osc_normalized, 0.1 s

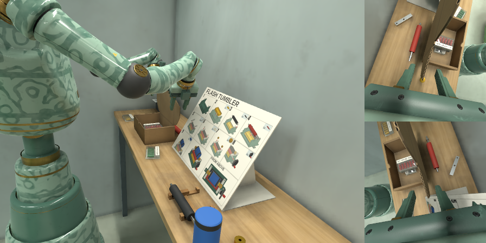R 529 -49 180, 2 47 -88, 100 -7 -2, 46. L 529 250 172, 1 -48 -88, -100 -6 3, 47. Base. Camera 167 -911 442, 38 86 -33, 92 -39 5

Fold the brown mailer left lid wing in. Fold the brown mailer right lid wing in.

[0.000, 0.000, 0.000, 0.000, 0.000, 0.000, 0.16, 0.000, 0.000, 0.000, 0.000, 0.000, 0.000, 0.14, 0.000, 0.000, 0.000]
